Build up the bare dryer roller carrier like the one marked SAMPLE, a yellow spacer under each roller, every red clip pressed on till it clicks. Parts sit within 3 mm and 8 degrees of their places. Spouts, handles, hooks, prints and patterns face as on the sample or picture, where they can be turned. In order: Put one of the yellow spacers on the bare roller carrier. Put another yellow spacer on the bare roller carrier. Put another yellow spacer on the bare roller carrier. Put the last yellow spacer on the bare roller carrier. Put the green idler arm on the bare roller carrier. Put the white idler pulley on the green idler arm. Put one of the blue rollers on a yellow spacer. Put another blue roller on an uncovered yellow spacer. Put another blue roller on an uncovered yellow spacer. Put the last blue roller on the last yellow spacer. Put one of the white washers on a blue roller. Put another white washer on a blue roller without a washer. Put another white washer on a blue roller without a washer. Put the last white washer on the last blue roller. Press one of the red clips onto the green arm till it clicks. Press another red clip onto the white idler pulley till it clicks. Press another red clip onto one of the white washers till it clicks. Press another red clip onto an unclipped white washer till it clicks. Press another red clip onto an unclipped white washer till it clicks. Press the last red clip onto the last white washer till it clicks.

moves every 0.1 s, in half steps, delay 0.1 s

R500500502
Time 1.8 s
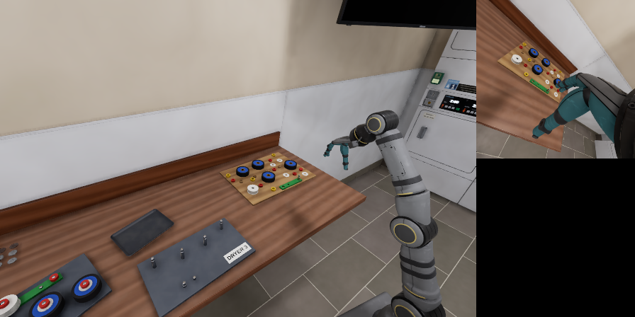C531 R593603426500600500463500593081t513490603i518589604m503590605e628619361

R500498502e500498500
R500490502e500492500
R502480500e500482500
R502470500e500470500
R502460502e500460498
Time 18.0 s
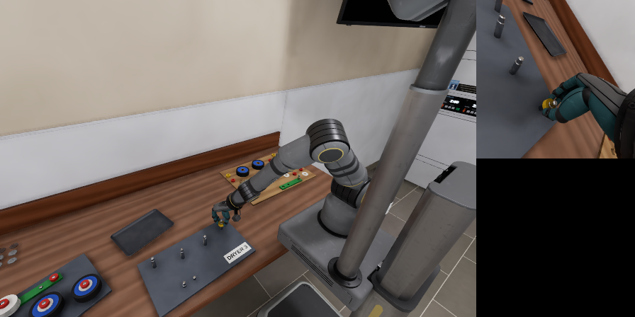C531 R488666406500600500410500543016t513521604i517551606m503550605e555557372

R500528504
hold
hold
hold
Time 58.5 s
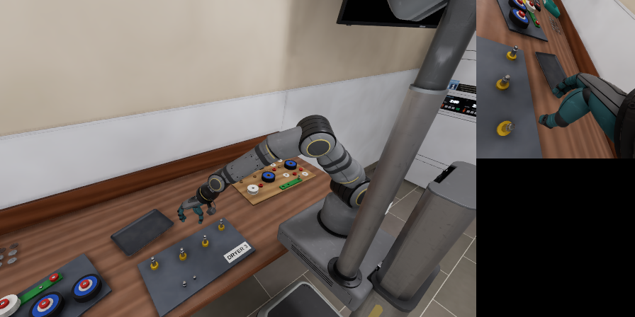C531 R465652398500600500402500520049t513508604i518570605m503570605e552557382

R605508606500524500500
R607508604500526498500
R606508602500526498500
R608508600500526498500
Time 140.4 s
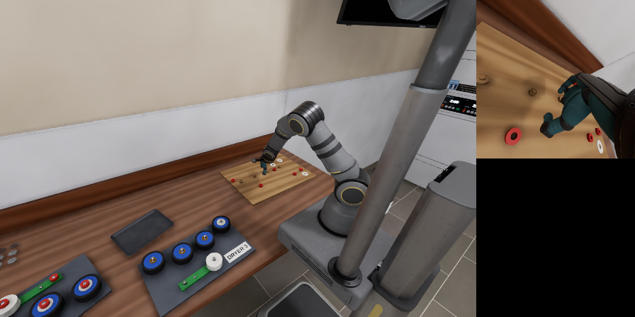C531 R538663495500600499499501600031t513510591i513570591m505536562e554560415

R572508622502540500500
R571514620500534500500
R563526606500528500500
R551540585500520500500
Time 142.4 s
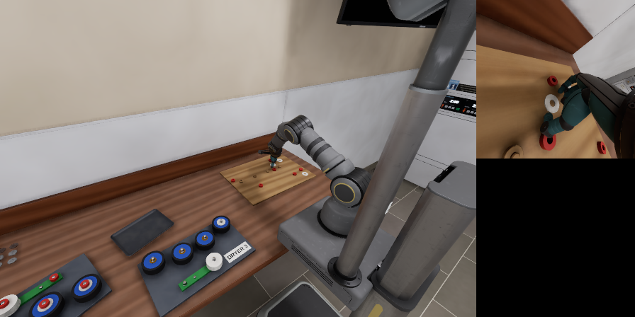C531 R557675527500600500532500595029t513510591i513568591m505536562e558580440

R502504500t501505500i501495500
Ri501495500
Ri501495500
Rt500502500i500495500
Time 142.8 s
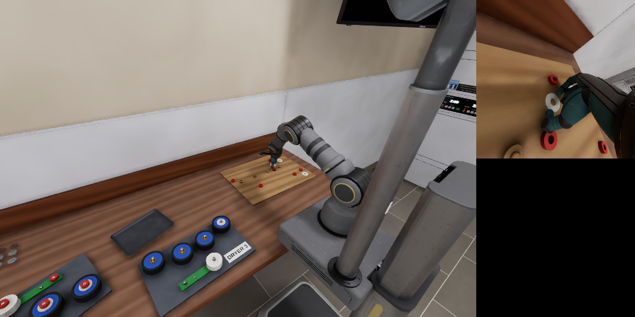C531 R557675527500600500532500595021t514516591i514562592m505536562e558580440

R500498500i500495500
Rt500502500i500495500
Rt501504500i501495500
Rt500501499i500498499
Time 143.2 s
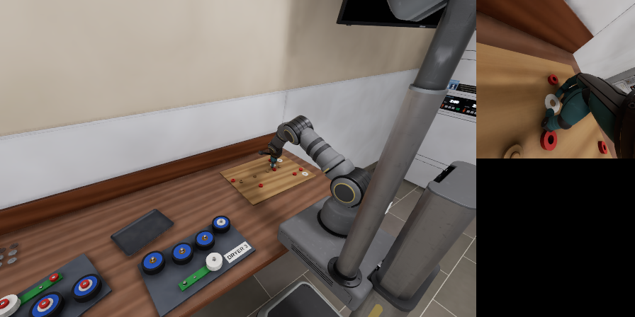C531 R557675527500600500532500595017t514517591i514558592m505536562e558580440

R500498500t500504498i501496498m500500498
R500492500t500505498i501495497m500500497
R500484498t500506498i501494497
R500476496t500506498i501491497m500500497
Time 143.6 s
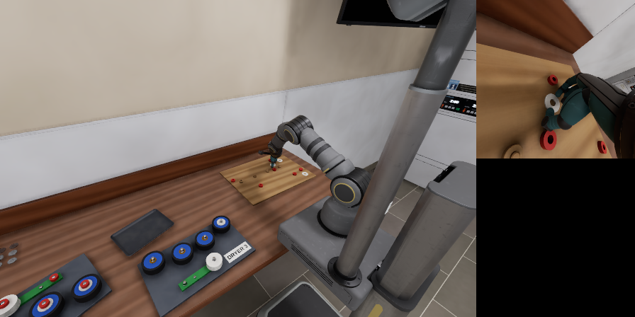C531 R557675527500600500532500595017t514518591i514558592m505536560e558580440

R498474492m500500497
R491470483500498500500
R482466469500494500500m500500497
R465464444500488500500
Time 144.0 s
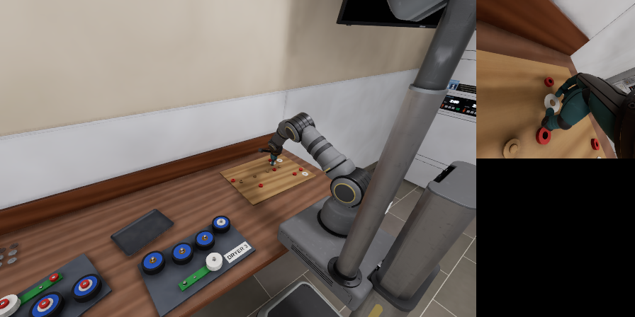C531 R556670525500600500531500595017t514518591i514558592m505536557e558576438

R451466419500480500500
R438472398498474500500m500500498
R431480384498468500500
R427484380498464500500
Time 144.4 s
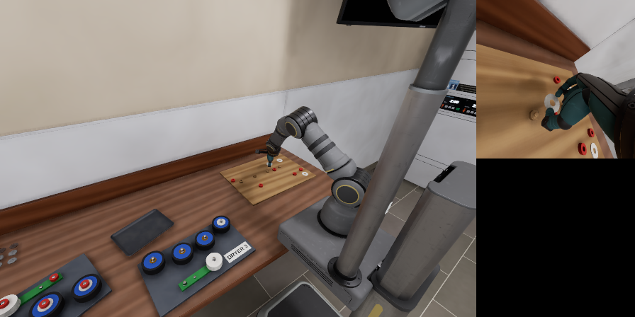C531 R548665512500600500520500598017t514518591i514558592m505536554e555568428

R426486378500462500500m500501499
R428486378500458500500
R429486380498456500500
R431486384498456500500
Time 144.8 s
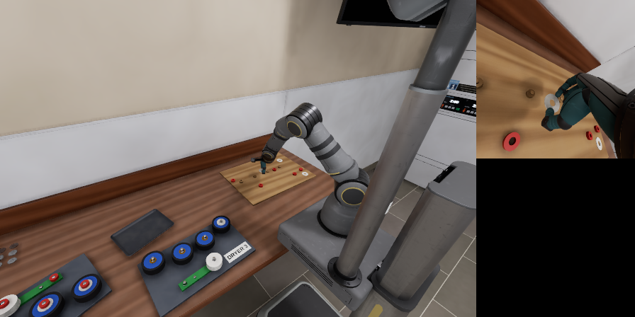C531 R536662491500600501497499600017t514518591i514558592m505537553e552560413

R431486388498456500500
R433488390500456500500
R435488392500454500500
R437488394498454500500
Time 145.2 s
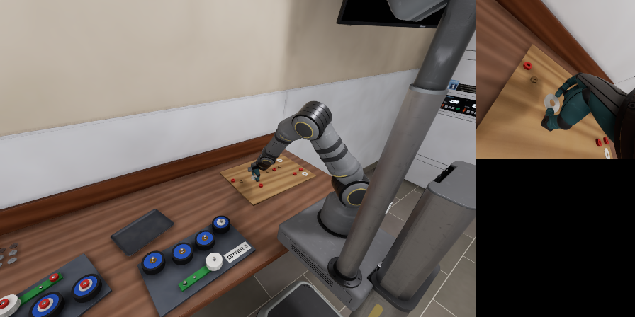C531 R524660472500600501471499596017t514518591i514558592m505537553e554555400

R438488396498454500500
R438488396498456500500
R436488396500456500500
R435488394500454500500
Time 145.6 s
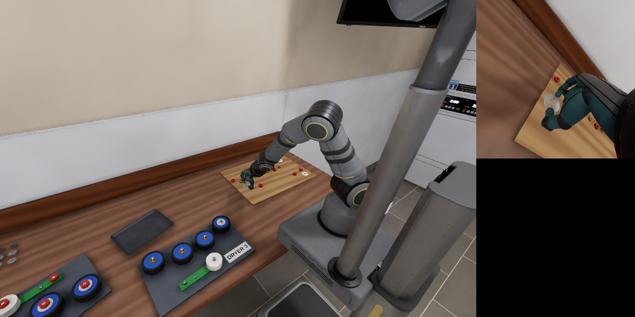C531 R513658454500600500447500585017t514518591i514558592m505537553e558552391

R435488394498454500500
R435486392498454500500
R433486390498456500500
R431486384500454500500
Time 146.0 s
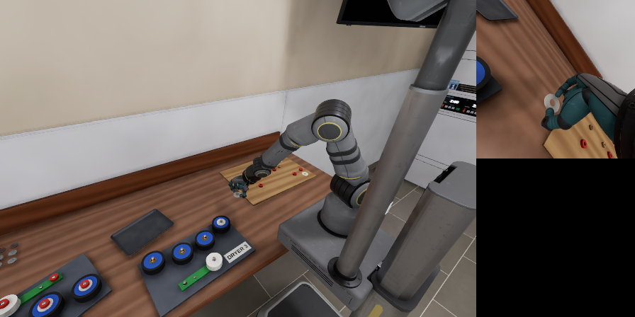C531 R503656435500600500427500568017t514518591i514558592m505537553e562550386

R429486382500456500500
R429484380500458500500
R427484380498460500500
R427486380498462500500
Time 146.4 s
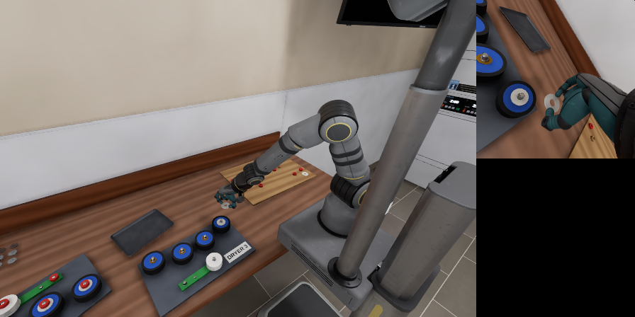C531 R491653415500600501412500547017t514518591i514558592m505537553e564549383

R429490382498466502500
R435502394500470502500
R444512407498478502500
R460526434498484500500
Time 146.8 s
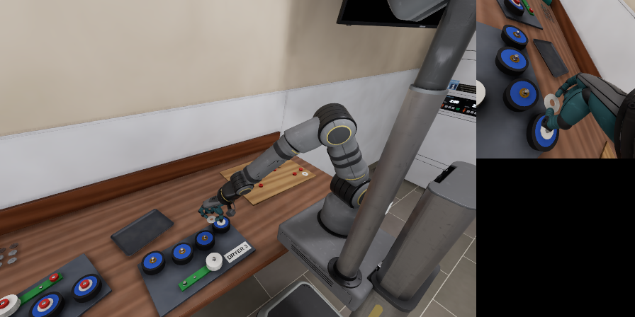C531 R479653395500600501404500529017t514518591i514558592m505537553e561551381

R475534457
R489534481500496500500
R496528492
R500516500
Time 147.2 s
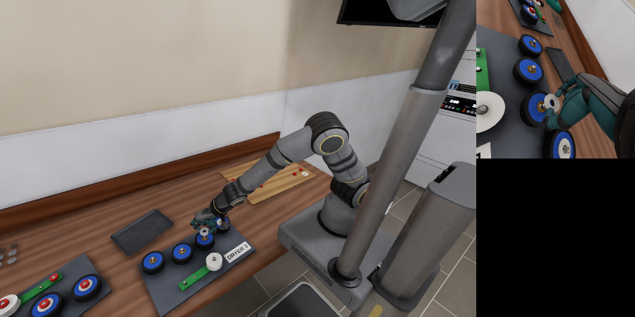C531 R474658387500600500403500524017t514518591i514558592m505537553e556555378

R500508502
hold
hold
hold
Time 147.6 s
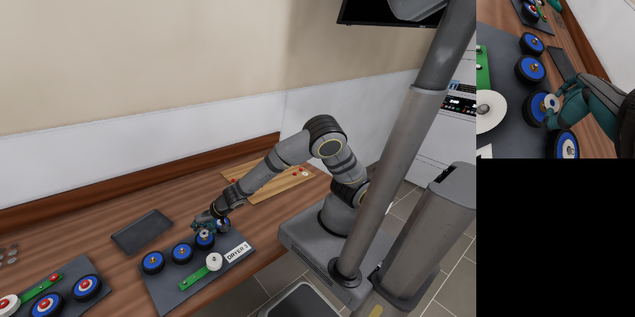C531 R474660387500600500403500524017t514518591i514558592m505537553e555556376

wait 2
R502498504
hold
Rt499506498i502491496
hold
R500500502
hold
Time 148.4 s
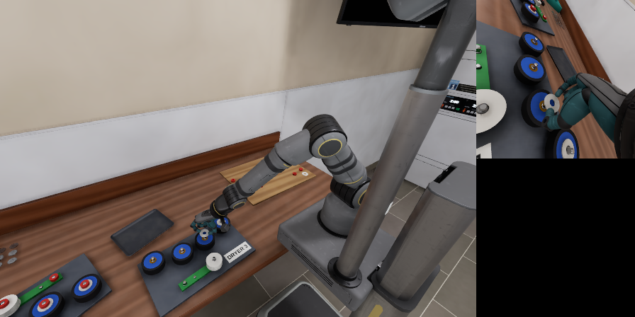C531 R474660388500600500403500524017t513518592i515558592m505537553e555556376

hold
R502502502
R502506502
R502514502
R500522502
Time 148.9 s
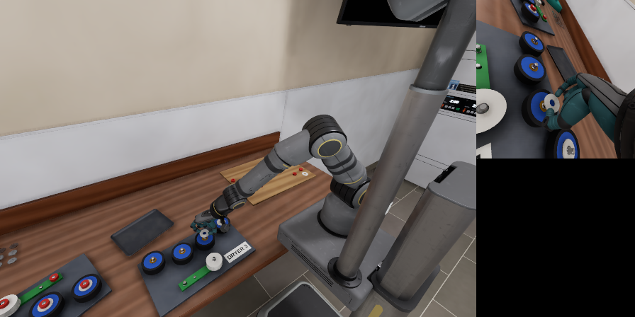C531 R474660388500600500403500524017t513518592i515558592m505537553e555556376

R500528502
R500528502
R502520502
hold
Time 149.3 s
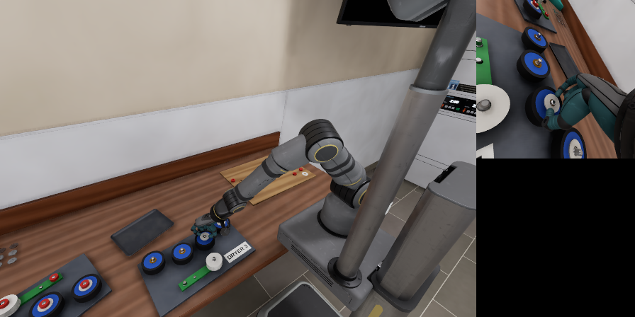C531 R474664388500600500403500524017t513518592i515558592m505537553e552559374

hold
hold
Rt500503499i500496499
Rt500501500i500499500
Rt500499500i500501500
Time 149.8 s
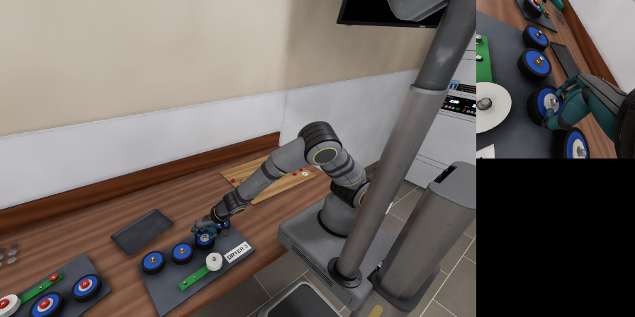C531 R474665388500600500403500524017t513518592i515558592m505537553e552560374

Rt500498500i500502500
R500500502t500497500i500503500
Rt500496500i500504500
Rt498491500i499511500m500499503
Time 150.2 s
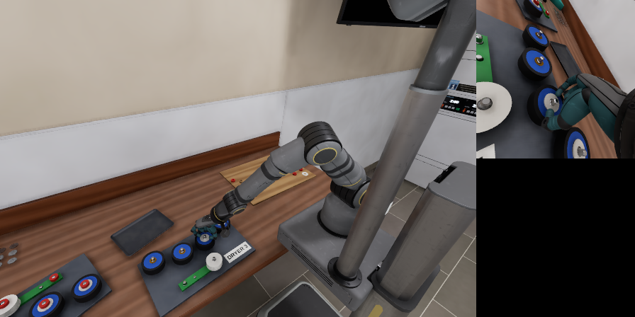C531 R475666388500600500403500524019t513516591i515559592m505537553e552560374

Rt498490500i498512499m500499506
Rt499491500i498511499m500499506
Rt500494500i498507499m500500505
Rt501497500m500500504
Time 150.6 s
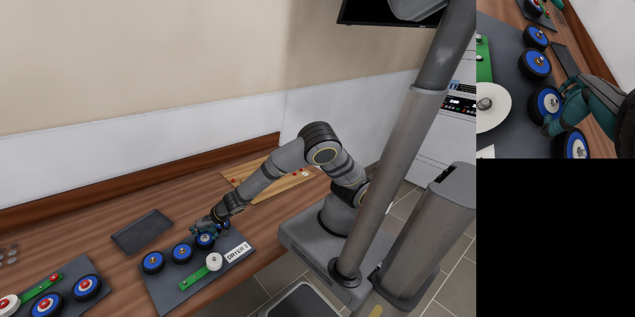C531 R474666388500600500403500524034t511507591i513571591m505536558e552560374

hold
R502498502t502500500i500498500
R502496502t502501500i500496501
R504488506t502502500i500495501
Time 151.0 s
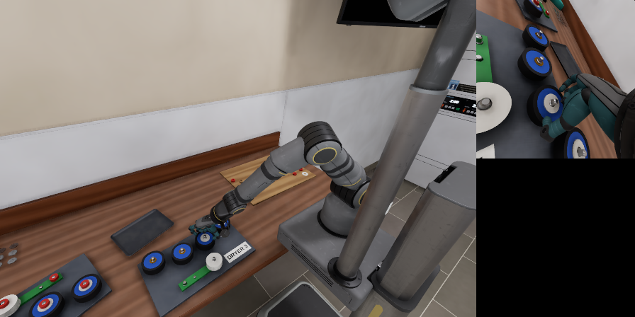C531 R474666388500600500403500524038t512504591i512574591m505536562e552560374

R509476511t502503500
R522466533500506500500t499504499i500498500
R544464559500512500500
R566472588500518500500
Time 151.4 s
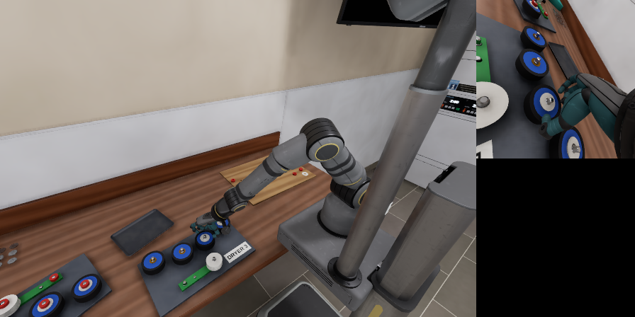C531 R476663389500600500403500525033t514507591i513569592m505536562e554557375

R579484605498524500500
R585496613498530500500
R587502615500534500500
R591504613500536500500
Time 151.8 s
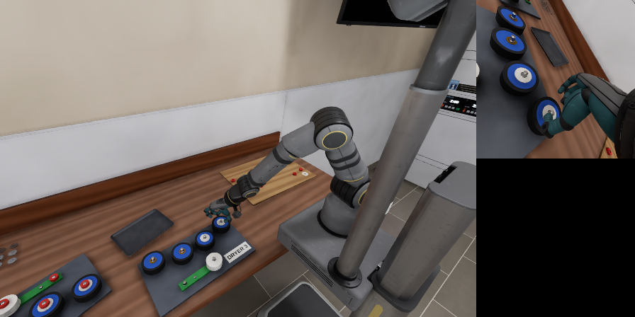C531 R487659405500600500407500537031t513509591i513569592m505536562e560552380

R593504613500538500500
R593504613500540498500
R593504613500542498500
R595504608500544498500
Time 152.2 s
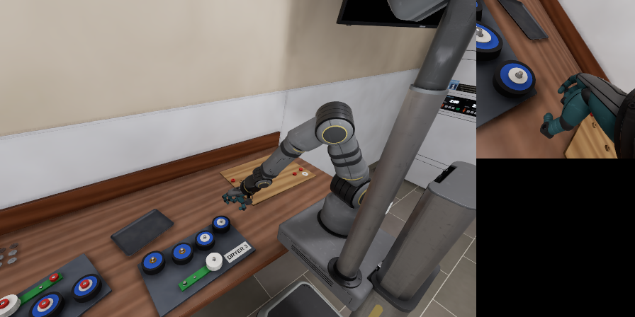C531 R502660424499600499417500556031t513509591i513569592m505536562e562550383

R597506606502544500500e495502516
R596504602502544500500e491504519
R598506600502546500500e487506523
R598504596500546500500e490504533
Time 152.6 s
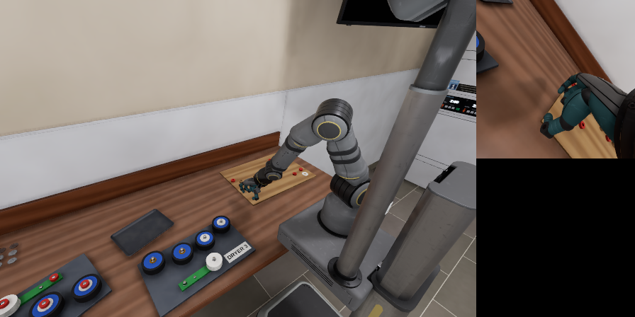C531 R518661442500600500434500575031t513509591i513569592m505536562e562549387

R600504596500546500500e488506537
R600504592500546498500e491506543
R604504592500546498500e491508547
R606506590500546498500
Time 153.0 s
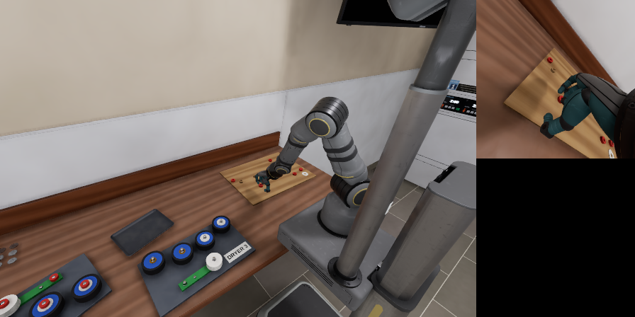C531 R534661458499600500456500590031t513509591i513569592m505536562e561550393

R610506589500544500500
R612504589500544500500
R614504587502544500500
R616504587502542500500
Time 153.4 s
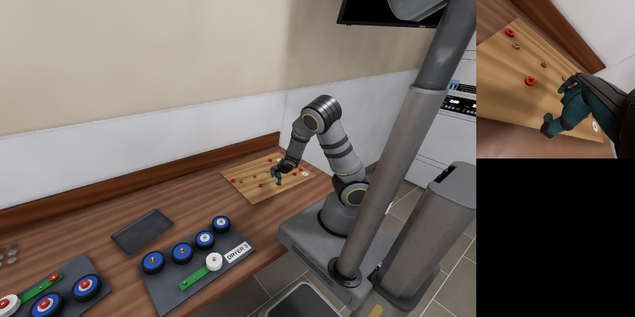C531 R552662473500600499481501598031t513509591i513569592m505536562e560551403

R617504585502540498500
R619504583500538500500
R621504581500536500500
R621508579500532500500
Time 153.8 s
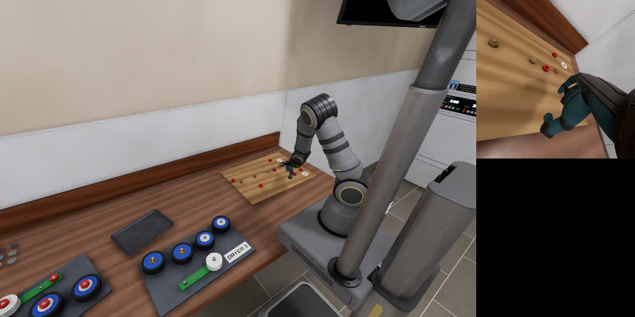C531 R572663488500600500505500600031t513509591i513569592m505536562e564553416

R619514577500528498500
R606524570500524498500
R586538555500518500500
R558546539502512500500
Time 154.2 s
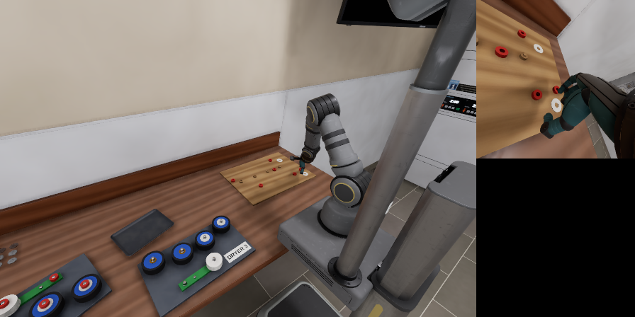C531 R591665501500600499522501598031t513509591i513569592m505536562e572557429

R531548520e487546543
R515538509e478538527
R504522502e483524513
Re492510504
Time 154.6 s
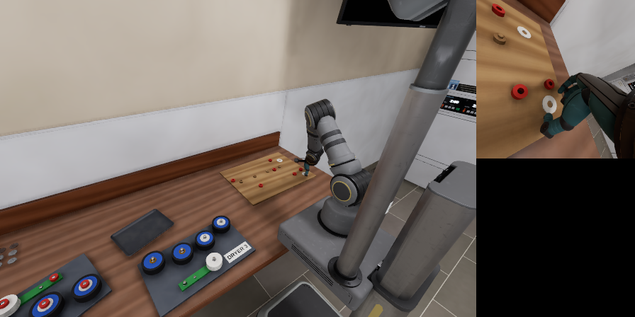C531 R599673506500600500527500596031t513509591i513569592m505536562e573564437

hold
hold
hold
hold
hold
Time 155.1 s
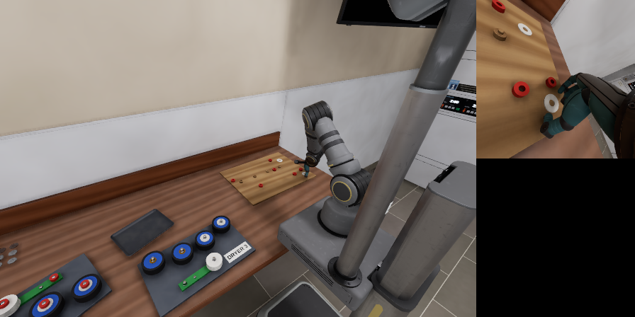C531 R599674506500600500527500596031t513509591i513569592m505536562e572565438

R498500500
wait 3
R502504502t500503500i500498500
R502508502t501505500i501496500
R502508502i501495500
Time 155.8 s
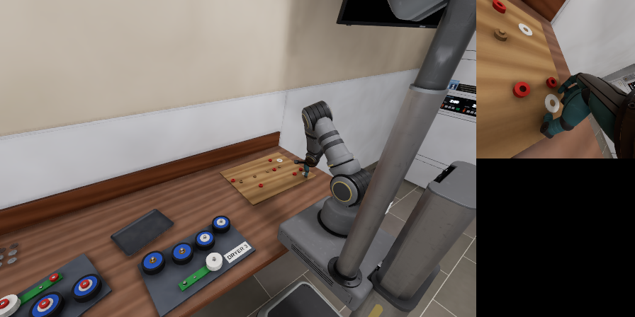C531 R599674506500600500527500596030t513510591i513569592m505536562e571565438

Rt501505500i501495500
Ri500495500
Ri500495500
R500500500t500502500i500495500
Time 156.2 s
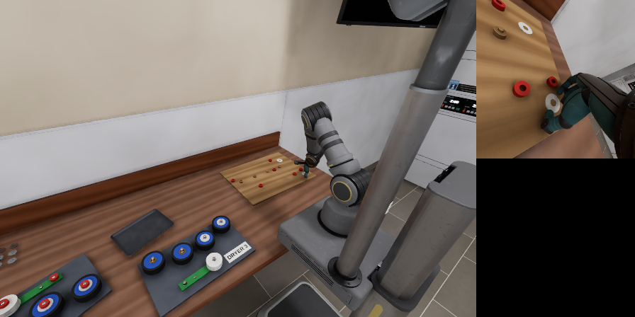C531 R599675506500600500527500596022t514516591i513563592m505536562e571566438

Ri501495500
Rt500502500i500495500
Rt500502500i500495500
Rt500501500i500499500
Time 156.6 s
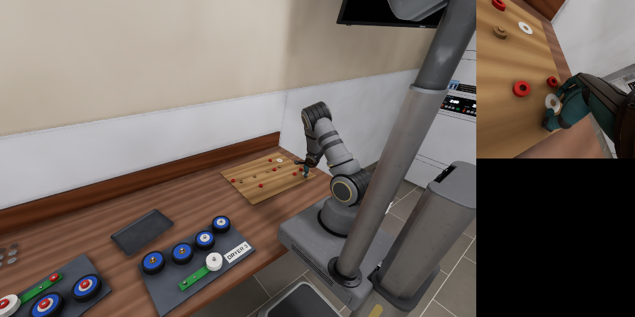C531 R599675506500600500527500596017t514517591i514558592m505536562e571566438

R500498500t500502499i500498499
R500492500t500503498i500497498m500500498
R500484500m500500497
R498476498t501505498i501494498
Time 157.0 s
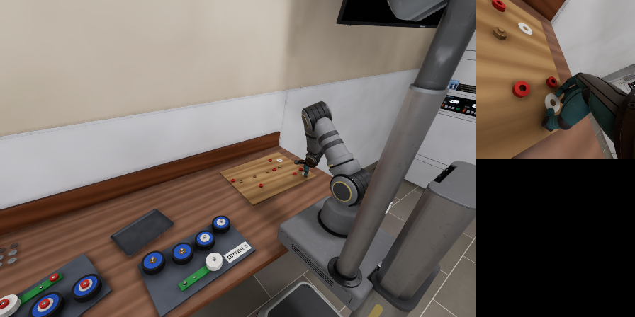C531 R599675506500600500527500596017t514518591i514559592m505536561e571566438

R494474496500498500500i501493498m500500497
R481470489t500505499i501492498m500500497
R469468480500494500500
R444466461500490500500t500506498i501492497m500500497
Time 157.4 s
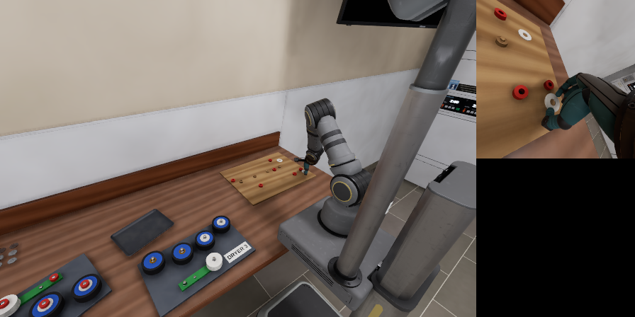C531 R597670505500600500526500596017t514518591i514559592m505536557e573562435

R420468445498484500500
R400474430498478500500
R389482423498474500500m500501498
R385488419500472500500
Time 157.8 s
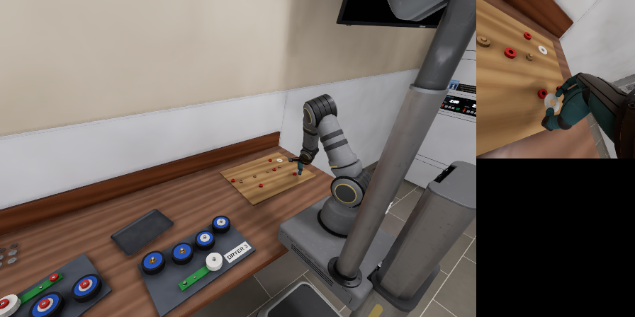C531 R584665496500600500517500599017t514518591i514558592m505536555e568556426

R383488419500470500500e457484414
R383488417500466500500e467484412
R385488415498464500500e479486415
R385490415498462502500
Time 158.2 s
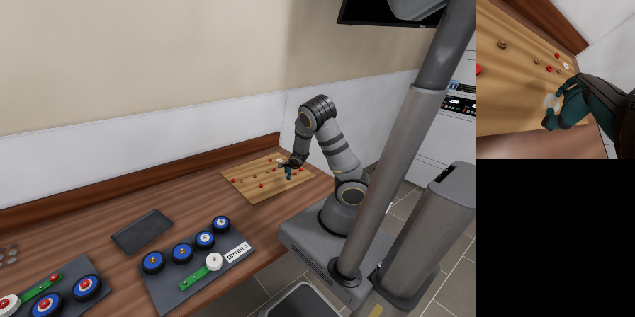C531 R565663482500600500499500600017t514518591i514558592m505537553e561553411

R384488413498460502500
R386488413500458500500
R388488411500458500500
R390488411500456500500
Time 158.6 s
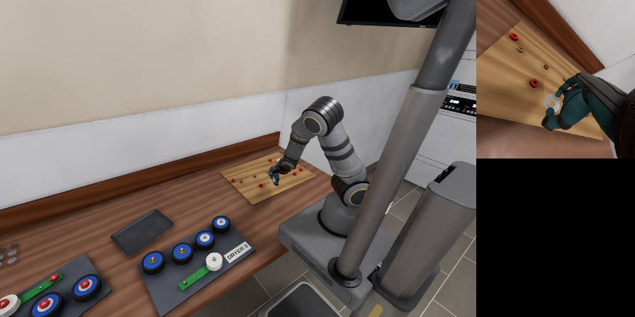C531 R545661467500600500476500597017t514518591i514558592m505537553e560551397

R390488409498456500500
R392488406498454500500
R392488406498456500500
R394488404500456502500
